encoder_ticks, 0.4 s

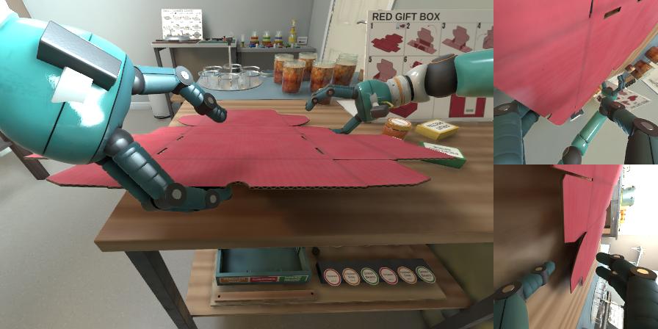R joints 60 41 -52 36 138 -64 -96, 633 -208 53, 29 83 -47, 15 44 88, 61, tips 0 -40 146, 12 38 146, -12 38 146. L joints 39 49 -41 135 -129 60 61, 372 17 142, 35 -68 -64, 85 -5 52, 76, tips 0 47 146, 12 -46 147, -12 -46 146. Torso joints 485. Base. Head -4 37. Camera 195 -6 255, 80 -6 -60, -7 -100 0
2736,2520,1462,2453,3623,1324,955,61,0,-40,146,12,38,146,-12,38,146,2495,2600,1581,3580,585,2736,2744,76,0,47,146,12,-46,147,-12,-46,146,485,0,0,2048,2002,2469

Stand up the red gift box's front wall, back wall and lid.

2781,2440,1459,2383,3593,1292,939,61,0,-40,146,12,38,146,-12,38,146,2495,2601,1581,3580,585,2735,2743,77,0,47,146,12,-46,147,-12,-46,146,485,0,0,2048,2002,2469
